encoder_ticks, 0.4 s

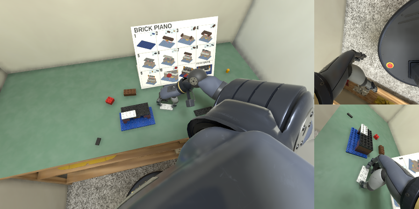R joints -31 42 17 119 64 -60 -35, 345 -344 821, 0 0 -100, 79 62 0, 30, tips 15 16 124, 15 78 125, 6 44 74, -10 40 66, -21 39 59. L joints -25 5 2 59 -1 -50 29, 32 271 460, -72 -21 -66, -53 -44 72, 96, tips 15 12 123, 21 -106 124, 4 -106 125, -13 -107 122, -28 -104 102. Torso joints 739. Base. Head -43 58. Camera 100 -48 1436, 39 -36 -85, -69 -73 0
1699,2521,2239,3406,2779,1360,1645,30,15,16,124,15,78,125,6,44,74,-10,40,66,-21,39,59,1766,2107,2065,2724,2039,1483,2374,96,15,12,123,21,-106,124,4,-106,125,-13,-107,122,-28,-104,102,739,0,0,2048,1554,2708

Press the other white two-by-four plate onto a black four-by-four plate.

1700,2520,2237,3403,2779,1361,1643,21,15,23,125,15,76,126,6,43,74,-10,40,66,-21,39,59,1766,2107,2065,2725,2039,1483,2374,96,15,12,123,21,-106,124,4,-106,125,-13,-107,122,-28,-104,102,739,0,0,2048,1554,2708
